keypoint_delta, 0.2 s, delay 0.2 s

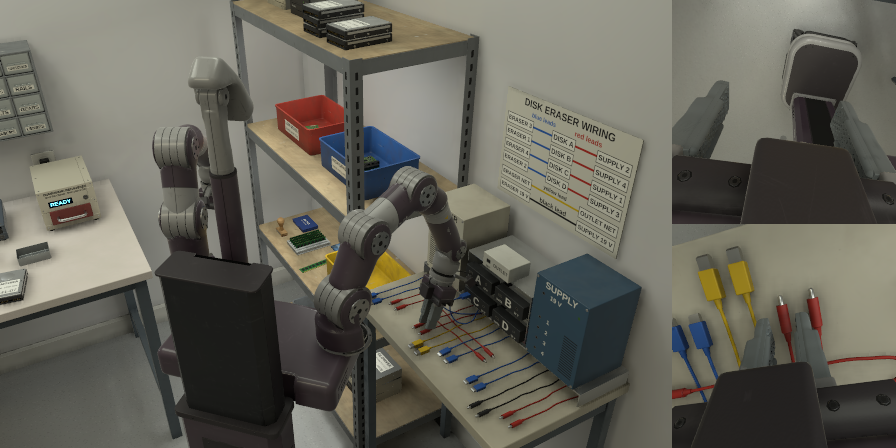R 211 1102 1322, -25 95 -18, -42 6 90, 22. L -358 897 1506, 0 100 0, 95 0 -31, 94. Base. Camera 1138, -2 51 86, 100 4 0

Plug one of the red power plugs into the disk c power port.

R499506500503500500502500500 L500500500 B500500500
